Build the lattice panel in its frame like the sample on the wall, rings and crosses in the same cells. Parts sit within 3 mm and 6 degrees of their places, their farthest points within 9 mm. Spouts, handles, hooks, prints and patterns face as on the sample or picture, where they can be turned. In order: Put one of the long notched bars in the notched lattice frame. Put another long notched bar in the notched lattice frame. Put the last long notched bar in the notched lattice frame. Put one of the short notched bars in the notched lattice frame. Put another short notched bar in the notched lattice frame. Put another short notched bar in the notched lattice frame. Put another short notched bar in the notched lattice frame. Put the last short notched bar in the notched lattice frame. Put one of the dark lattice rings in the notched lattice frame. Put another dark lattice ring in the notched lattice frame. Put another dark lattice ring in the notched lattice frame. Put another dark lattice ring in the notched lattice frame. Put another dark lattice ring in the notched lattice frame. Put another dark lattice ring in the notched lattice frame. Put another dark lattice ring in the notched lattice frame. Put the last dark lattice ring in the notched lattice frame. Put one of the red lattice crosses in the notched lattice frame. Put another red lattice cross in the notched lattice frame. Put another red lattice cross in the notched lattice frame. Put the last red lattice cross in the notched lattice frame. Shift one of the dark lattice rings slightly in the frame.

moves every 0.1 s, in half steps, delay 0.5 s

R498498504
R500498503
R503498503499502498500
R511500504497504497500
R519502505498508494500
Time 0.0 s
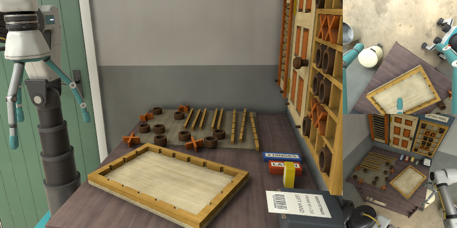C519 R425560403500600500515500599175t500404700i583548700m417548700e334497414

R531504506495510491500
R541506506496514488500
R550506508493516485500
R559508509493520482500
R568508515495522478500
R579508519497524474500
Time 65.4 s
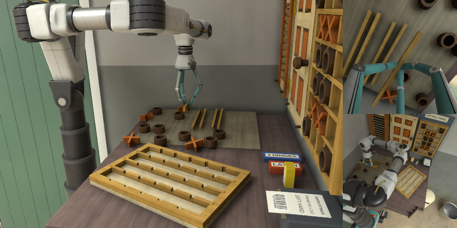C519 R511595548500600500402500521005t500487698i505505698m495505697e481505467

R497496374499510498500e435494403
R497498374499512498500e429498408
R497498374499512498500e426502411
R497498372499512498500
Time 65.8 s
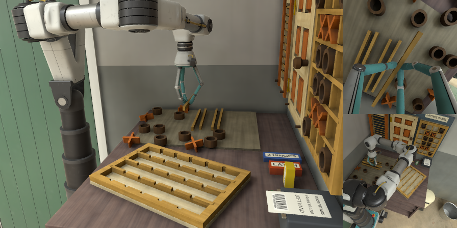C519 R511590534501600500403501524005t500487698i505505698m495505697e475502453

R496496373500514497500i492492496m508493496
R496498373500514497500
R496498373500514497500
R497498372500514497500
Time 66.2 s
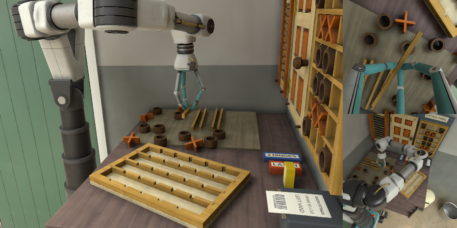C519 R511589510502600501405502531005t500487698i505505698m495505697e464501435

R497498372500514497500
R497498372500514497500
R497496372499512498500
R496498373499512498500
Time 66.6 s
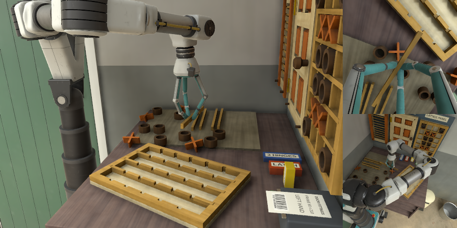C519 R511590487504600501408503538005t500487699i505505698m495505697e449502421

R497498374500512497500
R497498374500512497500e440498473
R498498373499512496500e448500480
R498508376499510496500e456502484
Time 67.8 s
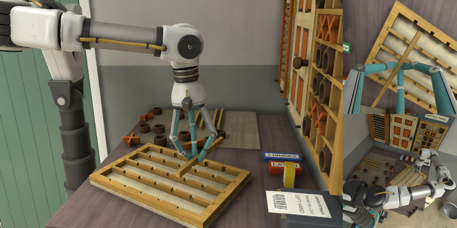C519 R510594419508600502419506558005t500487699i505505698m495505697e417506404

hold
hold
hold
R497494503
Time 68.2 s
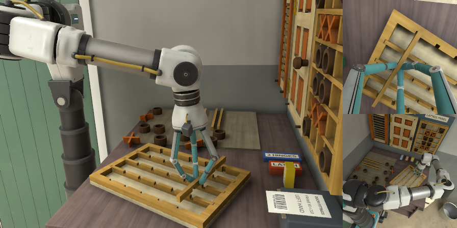C519 R510604413509600502420506559005t500487699i505505698m495505697e417509404

hold
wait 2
R501500504
R501504504500502503500
R501508504
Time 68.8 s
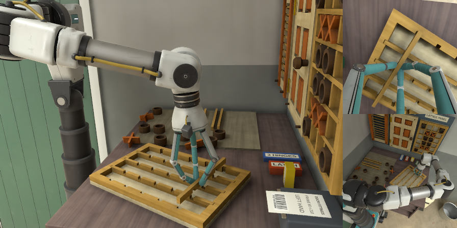C519 R510605413509600501420507559005t500487699i505505698m495505697e417509404

R500510503
R498510501
R497508503
R497506503
R498506504
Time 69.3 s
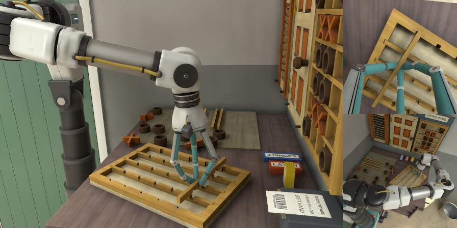C519 R510605413509600501420506559005t500487699i505505698m495505697e418509404

hold
hold
hold
Rt500509497i493494497m506494497
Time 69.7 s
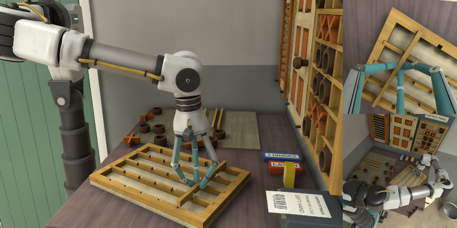C519 R510607413508600501420506560005t500487699i505505698m495505697e419510404

Rt500504499i499498499m500498500
Rt500499500i507502501m493502501
Rt500497501i509503502m491503502
Rt500497501i510503502m491503502
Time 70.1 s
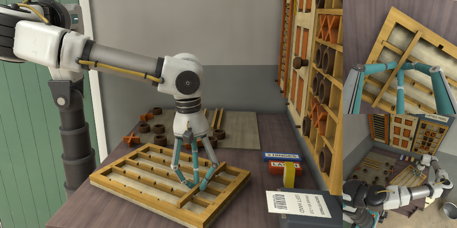C519 R510608413508600501420506560005t500487699i505505698m495505697e419510405

Rt500497501
R497490503t500497500i504502500m497502500
R497480503i501501500m498501500
R505470509498500504500
R518468519498500510500
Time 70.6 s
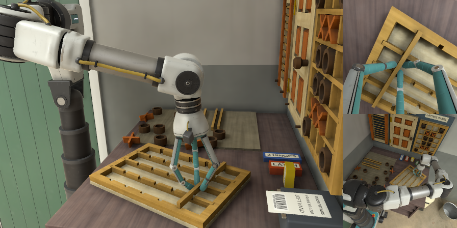C519 R510608413508600501420506560016t500485699i512507699m488507699e419510405

R528474529497500512500t500505500i496498500m504498500
R531486529499500511500
R522494524498500507500t500505500i496498500m504498500
Rt500505500i496498500m504498500
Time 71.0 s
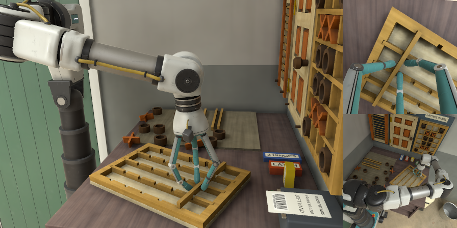C519 R510607413508600501420506560025t500481699i516509699m484509699e419510404

Rt500505500i496498500m504498500
R498496501500500500500t500505500i496497500m504498500
Rt500505500i496497500m504498500
Rt500505500i496497500m504498500
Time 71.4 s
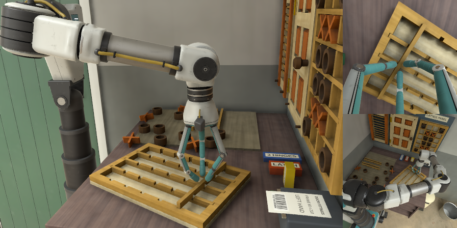C519 R515603417501600500420501560017t500486699i513507699m487507699e426509407

R498498504t500505500i496498500m504498500
R498500504i495498500m504497500
R497504503i497498499m502498499
R498506501t500506498i493495497m506496497
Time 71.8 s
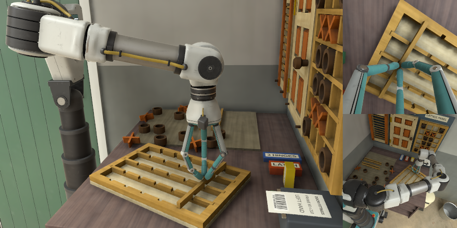C519 R515603418500600500420500560006t500492699i508505699m491505699e429509408

R498508501i493495497m507496497
R498510501
R497512503t500506498
R498514504
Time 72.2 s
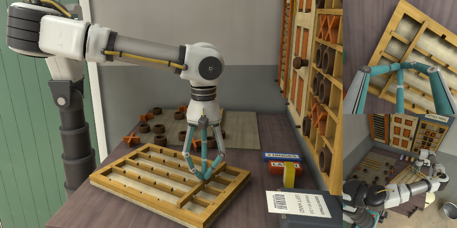C519 R516604418500600500420500560000t500495700i506504701m494504700e429509408

R498516504m506496498e504504502
R500518503e508502504
R500518503
R498512501
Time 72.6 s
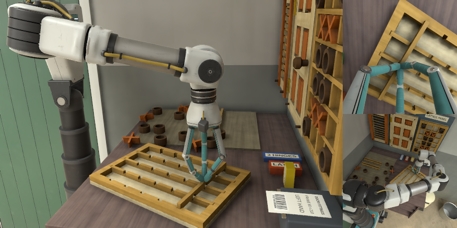C519 R515605418500600500420500560000t500496700i505503700m495504700e429510408

R497516503
R497518503i494497498
R497522503t500505498
R496526501
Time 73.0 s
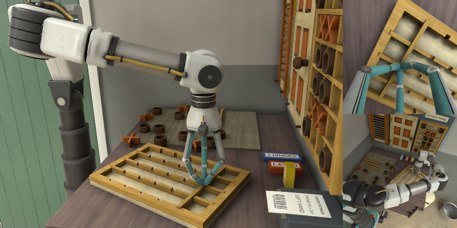C519 R516608418500600500420500560000t500496700i505503700m495504700e430510409

R497530500m505497498
R497534500t500512495i485492494m513492494
R497538500t500519491i476487489m522487489
R497542500t500521491i473485488m525485488
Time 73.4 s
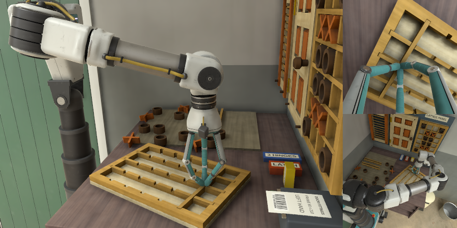C519 R516609418501600500420501560000t500496700i505503699m495503699e430510409

R494546499t500521491
R502502499500500500500m524484489
hold
hold
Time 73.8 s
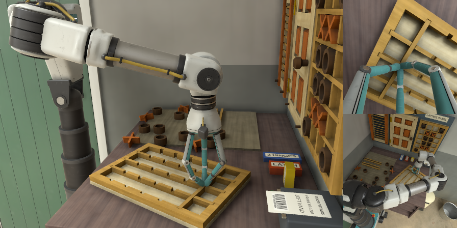C519 R516609418501600500420501560000t500497699i505503698m496504698e431511409

hold
Ri474484487
hold
R498502501
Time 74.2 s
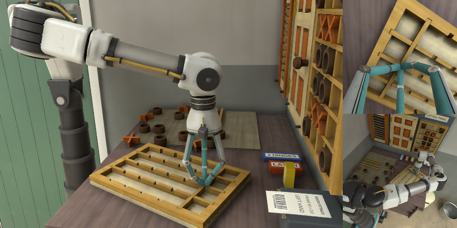C519 R516609418501600500420501560000t500497699i504503698m497504698e431511409

R498488501t500513495i483489493m515489493
R498470504t500508497i489493496m510493496
R499444521500498500500t500503498i494497497m505496497
R499426544500496500500t500493500i503503500m495502500
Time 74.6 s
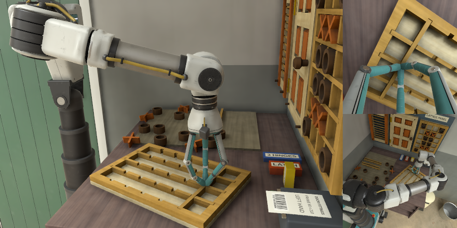C519 R517609418501600500420501560000t500497698i504503698m497504698e430511409

R504432579500494500500t500486500i510507500m489505500
R505452606498492501500m490506501
R508474625498490501500i507504501m493504501e538486518
R510486631500490500500
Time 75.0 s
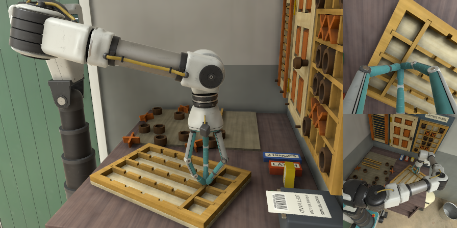C519 R517606418501600500420501560000t500496699i505503699m496504699e430510409

R508494632500488500500m499500500
R507496630501488502500i500499500
R507498630501486502500t500501500m500499500
R508498632501486502500
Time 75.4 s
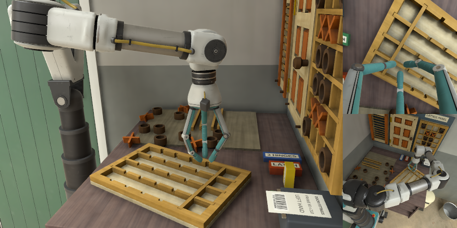C519 R518596432501600500418501557021t500483699i514509699m486509699e431506409

R508498632500486500500e563496547
R507498633500486500500
R507498630500486500500
R507498630500486500500
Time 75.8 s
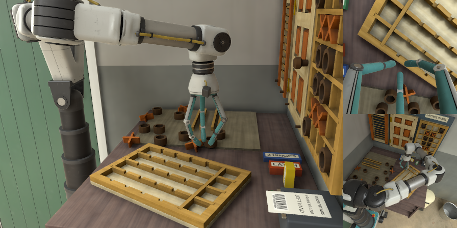C519 R520595455501600500414501551023t500482699i515509700m485509699e440505414

R507498630500486500500
R508498632500486500500
R508498632500486500500
R507498630502486499500
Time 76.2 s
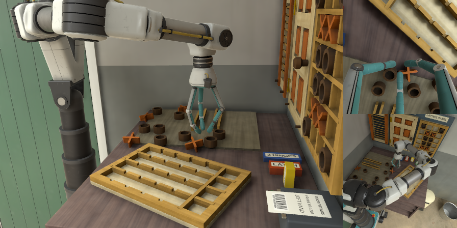C519 R521595475501600499410501544022t500483699i515509700m485509699e452504423

R507498630502486499500e553500583
R507498630500488500500
R507500630500488500500
R509506629500490500500
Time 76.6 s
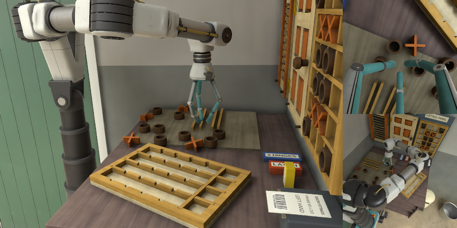C519 R523595501500600499406500535022t500483699i515509700m485509699e464504435

R506518616502490499500
R505532599502492499500
R503542564
R501542533
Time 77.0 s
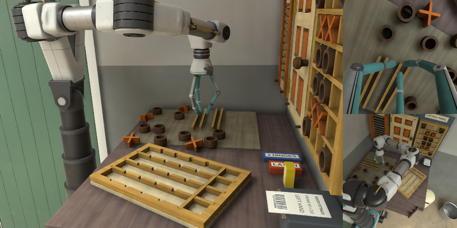C519 R525595524500600499404500527022t500483699i515509700m485509699e474505451

R500528510
hold
R498500501500498500500
R497498503
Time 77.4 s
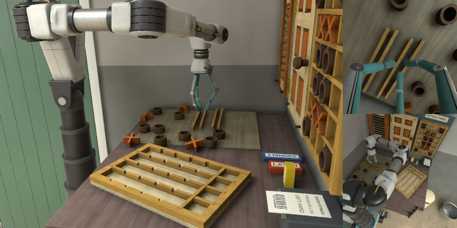C519 R527600544500600500402500521022t500483699i515509700m485509699e482508468

hold
R497500503
R497510503
R495520504
